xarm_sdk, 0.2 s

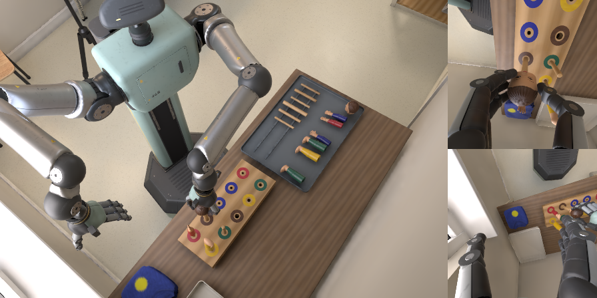R 431 -442 462, 0 0 -100, 0 100 0, 126, tips 0 -75 145, 23 74 147, 0 74 147, -23 74 147. L 486 -161 199, -3 -15 -99, 97 23 -7, 47, tips 0 34 145, 23 -18 147, 0 -31 147, -23 -26 147. Base. Camera 882 -292 1454, -37 24 -90, 64 76 -6
right.set_servo_cartesian([430.9, -441.9, 462.2, 180.0, -0.1, 180.0])
right.set_gripper_position(850)
right.move_thumb(0.0, -75.3, 145.1)
right.move_index(23.0, 73.7, 146.7)
right.move_middle(0.0, 73.7, 146.7)
right.move_ring(-23.0, 73.7, 146.7)
left.set_servo_cartesian([485.9, -160.9, 199.3, -176.1, 7.8, 104.0])
left.set_gripper_position(318)
left.move_thumb(0.0, 33.7, 144.8)
left.move_index(23.0, -17.6, 146.9)
left.move_middle(0.0, -31.2, 146.6)
left.move_ring(-23.0, -25.5, 146.9)
base.move(0.0, 0.0, 0.0)

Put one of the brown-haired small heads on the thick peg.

right.set_servo_cartesian([431.0, -441.7, 462.3, 180.0, -0.1, 180.0])
right.move_index(23.0, 73.6, 146.8)
right.move_middle(0.0, 73.6, 146.8)
right.move_ring(-23.0, 73.6, 146.8)
left.set_servo_cartesian([486.7, -163.3, 198.6, -176.5, 8.2, 103.6])
left.set_gripper_position(221)
left.move_thumb(0.0, 19.1, 141.8)
left.move_index(23.0, -10.2, 144.6)
left.move_middle(0.0, -24.5, 145.4)
left.move_ring(-23.0, -15.9, 144.8)
base.move(0.2, -0.2, 0.0)
